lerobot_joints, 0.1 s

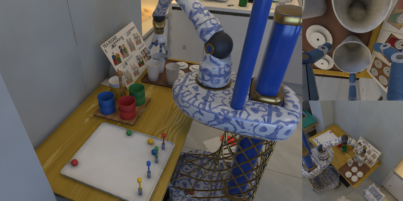R joints 34 53 -14 83 15 45 -32, 456 -370 850, 0 0 -100, 93 -37 0, 99, tips 0 -58 146, 50 29 147, -50 29 146. Torso joints 571. Base. Camera -36 970 1558, 30 -74 -60, -93 -37 -1
{"j1.pos": 34.1, "j2.pos": 53.3, "j3.pos": -13.7, "j4.pos": 83.2, "j5.pos": 15.1, "j6.pos": 45.1, "j7.pos": -31.7, "grip.pos": 70, "thumb_x.pos": 0.0, "thumb_y.pos": -57.9, "thumb_z.pos": 146.3, "index_x.pos": 49.7, "index_y.pos": 28.9, "index_z.pos": 146.7, "middle_x.pos": -50.1, "middle_y.pos": 28.8, "middle_z.pos": 146.4, "t1.pos": 571.4, "forward.pos": 0.0, "left.pos": 0.0, "turn_left.pos": 0.0}

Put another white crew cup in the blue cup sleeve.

{"j1.pos": 34.3, "j2.pos": 54.4, "j3.pos": -13.4, "j4.pos": 83.2, "j5.pos": 15.3, "j6.pos": 44.1, "j7.pos": -31.9, "grip.pos": 70, "thumb_x.pos": 0.0, "thumb_y.pos": -57.3, "thumb_z.pos": 146.3, "index_x.pos": 50.1, "index_y.pos": 29.0, "index_z.pos": 146.7, "middle_x.pos": -49.6, "middle_y.pos": 28.3, "middle_z.pos": 146.4, "t1.pos": 571.4, "forward.pos": 0.0, "left.pos": 0.0, "turn_left.pos": 0.0}
